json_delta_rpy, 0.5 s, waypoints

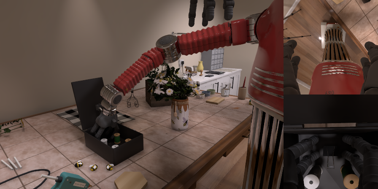R 668 -272 26, 26 -25 -93, -70 -71 0, 45, tips 18 -30 147, 18 30 147, -18 31 146, -18 -32 146. L 325 59 501, 0 0 -100, 0 -100 0, 126, tips 18 74 147, 18 -74 147, -18 -74 147, -18 74 147. Camera 479 542 448, 1 -97 -26, -100 0 -2

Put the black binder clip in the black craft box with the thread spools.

{"right": {"position": {"x": -0.2, "y": -0.3, "z": 31.3}, "rotation": {"roll": 0.4, "pitch": 0.4, "yaw": -0.5}, "grip": 0.36, "thumb": {"thumb_x": 0.0, "thumb_y": -0.2, "thumb_z": 0.0}, "index": {"index_x": 0.0, "index_y": 0.5, "index_z": 0.1}, "middle": {"middle_x": 0.0, "middle_y": 0.0, "middle_z": 1.1}, "ring": {"ring_x": 0.0, "ring_y": 1.0, "ring_z": 0.0}}, "left": {"position": {"x": -0.1, "y": 0.0, "z": 0.0}}}
